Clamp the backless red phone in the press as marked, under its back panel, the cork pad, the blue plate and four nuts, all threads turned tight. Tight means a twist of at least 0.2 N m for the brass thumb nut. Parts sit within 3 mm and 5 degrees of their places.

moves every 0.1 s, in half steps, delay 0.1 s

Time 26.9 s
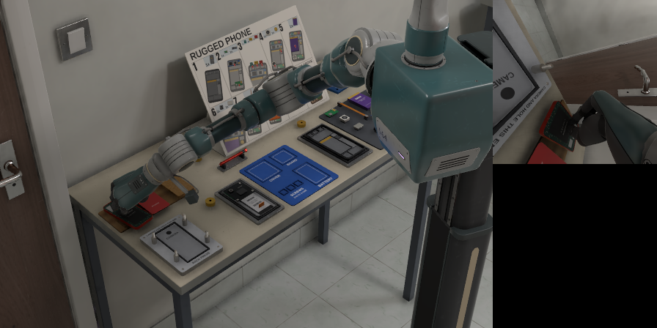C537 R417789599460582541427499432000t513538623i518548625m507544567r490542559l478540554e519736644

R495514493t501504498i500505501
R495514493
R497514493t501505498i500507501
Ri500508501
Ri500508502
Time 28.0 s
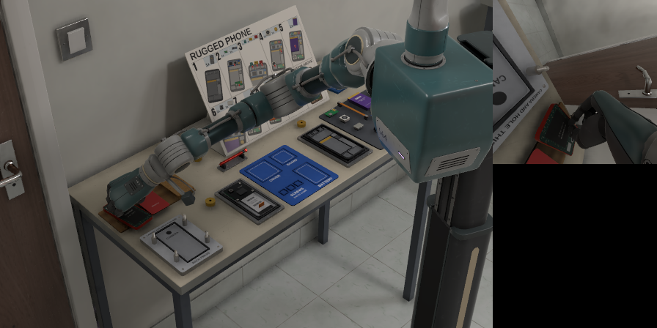C537 R416789598461582542427500432000t513537623i519549623m507544568r490541561l479540555e518737642

R508490500502494500500t501463500i499539502m500500505r499501503
R512492503502490500500t501475499i499531497r500500502
R512490503502488500500t501491499i498513497r500500502l500500501
R511492505502490500500i498503499
R511494505502490502500t501502500i499497500r500499501
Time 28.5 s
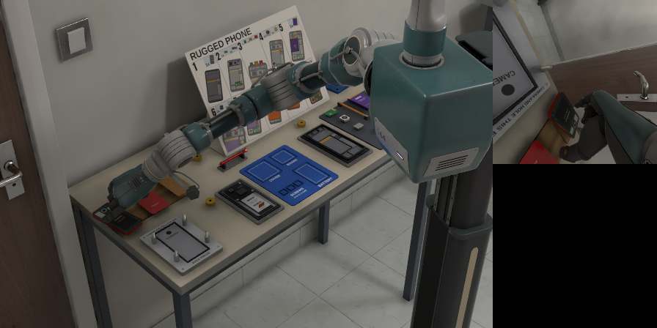C537 R418787598457581540432501426055t514500624i516596626m507544574r490542565l478540558e519733647

R510494502502490502500i499496500r500499501l501499501
R510496502500492500500
R506498501500496500500t500501500
R504502501i500499499
R502504498i500499500
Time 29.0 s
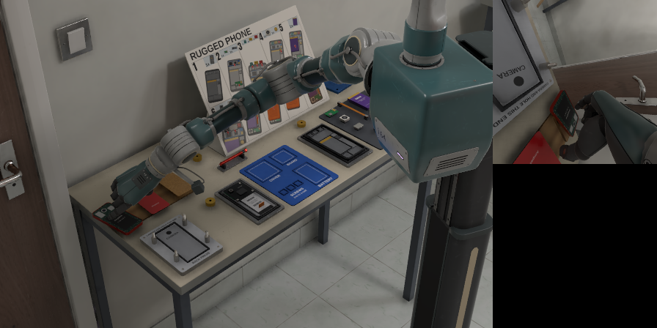C537 R419787599455581538437500423051t515501624i515592626m507544574r490540566l479539559e520731649

hold
Rt501501500
Rt501502501i500499500
hold
Rt500501500
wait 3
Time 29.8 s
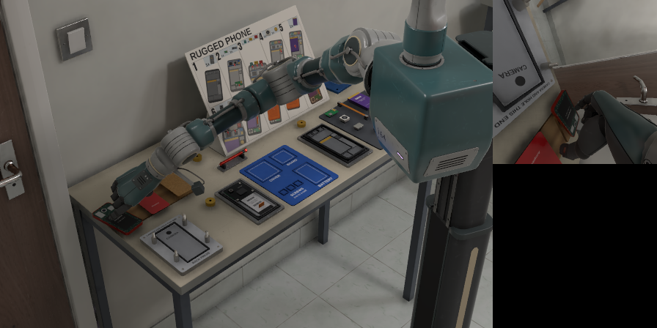C537 R419787599455581538437500423048t515503624i515590626m507544574r490540566l479539559e520732649

hold
R497496495500498500500t500497500i500503499
R490496490500496500500i500503500
R482502482500494502500
R478508479500494502500
R485516486
R495522495
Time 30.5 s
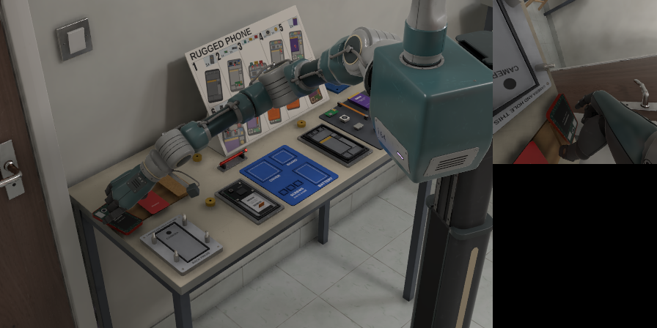C537 R415788596453580536439500420053t515501624i515593626m507544574r490540566l479539559e517732646

R502518498
R504508499
R504502499
R502500500
hold
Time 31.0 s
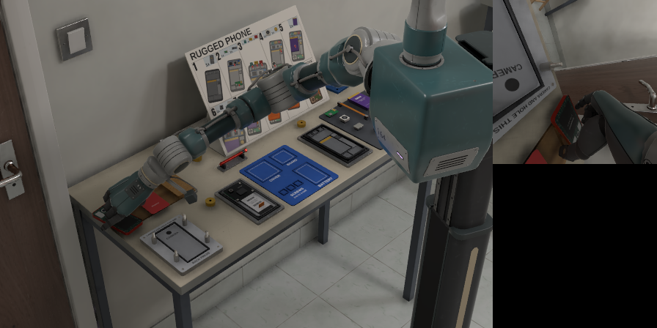C537 R414792595453580536440500420053t515501624i515593626m507544574r490540566l479539559e517734644

R502500498
hold
R502498498
Rt500504500i500498500
R503498497t500506500i500496500
R505498497t500506500
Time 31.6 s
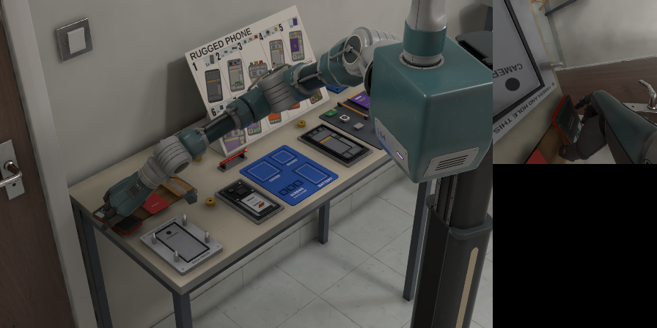C537 R414792595453580536440500420052t515501624i515593626m507544574r490540566l479539559e517734644

Rt500506500i500496500
Rt500505500i500496500
R502498498t500505500i500496500
Rt500505500i500496500
Rt500505500i499496500
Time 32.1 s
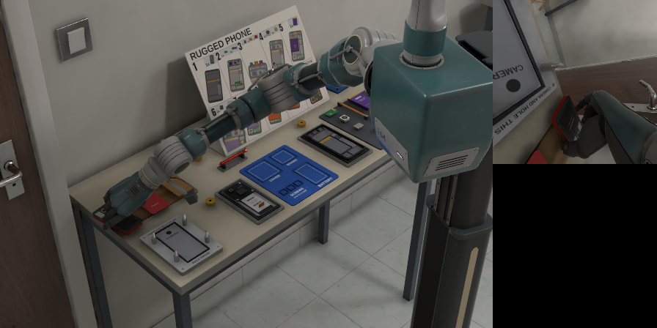C537 R414792595453580536440500420040t515510624i515586626m507544574r490540566l479539559e517734644

Ri499496500
Rt500499500i499501500
Rt501505500i501495500
R502498498t501512499i501488499m500500497r500500497l500500498
R502496498t502517498i502482498
R502492498t501517498m500500497r500500497l501500497
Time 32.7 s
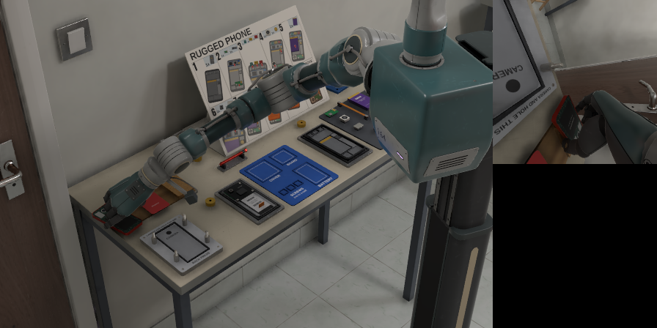C537 R414792595453580536440500420035t515513624i515582625m507544572r490540564l479539558e517734644

R502482498t501519498i501482498m500500497r500500497
R502466498m500500497l501501498
R507450497m500500497r500500497l501501498
R525438489500502500500t501518497m500500497l500500498
R546434479500506500500i502482498m500500497r500501497l500500498
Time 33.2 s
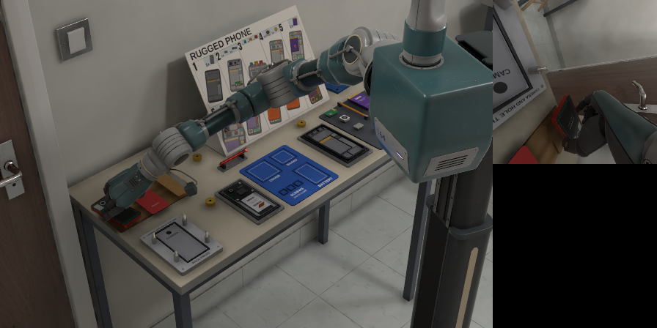C537 R415784595453580536439500420034t515514625i515582625m507544568r490540560l479540555e517732646

R566452470500510500500
R580472463500512500500m500500497r500501497l500501498
R585484459500512500500
R582488461500512500500
R578492464500512500500m500501499r500501499l500501499
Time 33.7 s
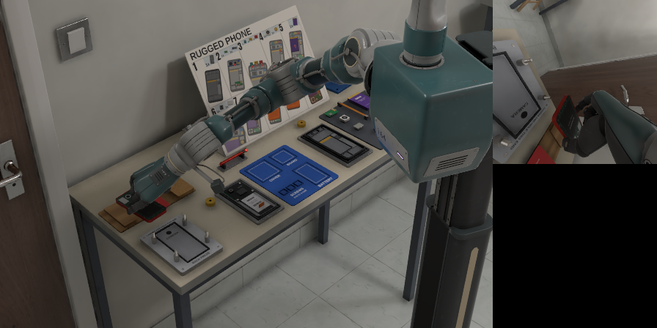C537 R436775585456581540432500427034t515514624i515582625m507544563r490541557l478541552e523734650

R571498469502510500500
R555508475502508500500
R539518480500506500500
R523518489
R511516494
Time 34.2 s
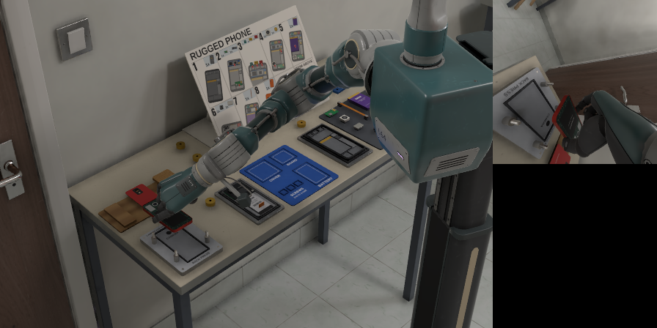C537 R449777580459580543427500431034t515514624i515582625m507545563r490542556l478542551e527739647

R502510498e498496502
R502506498
hold
hold
hold
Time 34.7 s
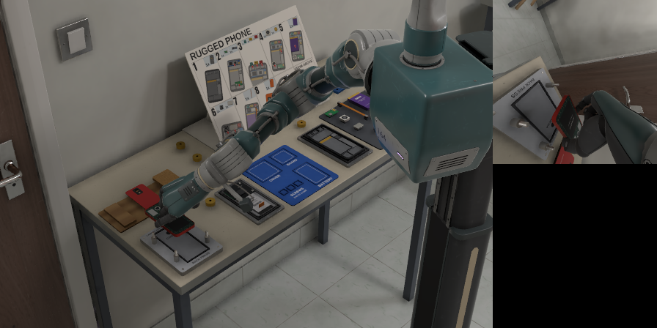C537 R449779579459580543427500431034t515514624i515582625m507545563r490542556l478542551e528739647

R510504492
R518510484
R526520473502500500500
R531526470
R523532479
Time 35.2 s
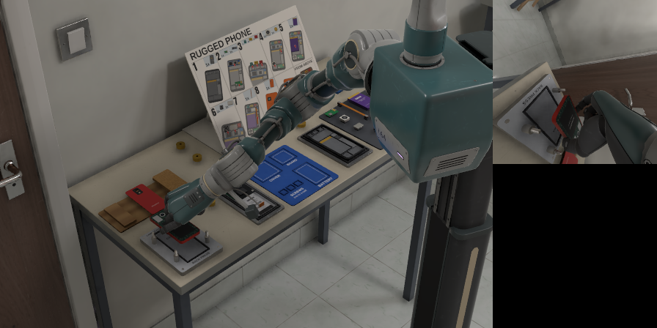C537 R453782576459580544427500431034t515514624i515582625m507545563r490542556l478542551e529742645

R512532490
R505522497
R502510498
R502502498
R502500498
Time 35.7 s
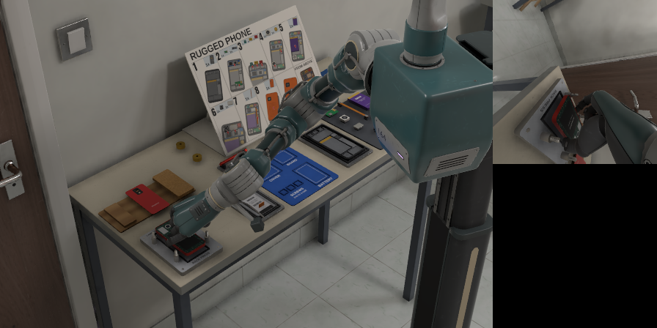C537 R455789574459580544427500431034t515514624i515582625m507545563r490542556l478542551e531746642

R502500498
R502500500
hold
hold
R502498498
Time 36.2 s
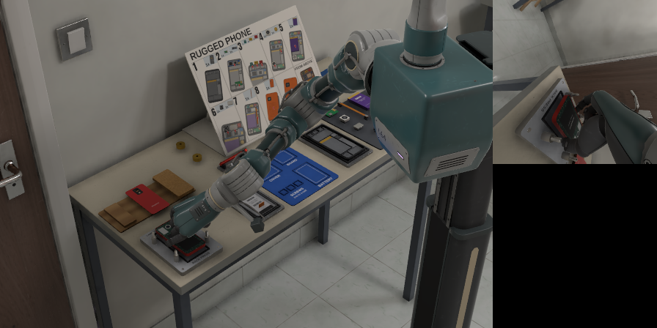C537 R455789574459580544427500431034t515514624i515582625m507545563r490542556l478542551e532746642

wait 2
R502500498502502498500
R504502499
R505504497
R502506498
R502506498
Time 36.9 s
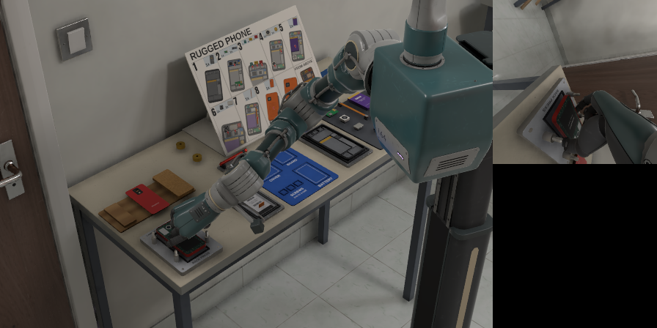C537 R455790574460580545427502432034t515514624i515582625m507545563r490542556l478542551e531746642

R502506498
hold
R502502498
hold
hold
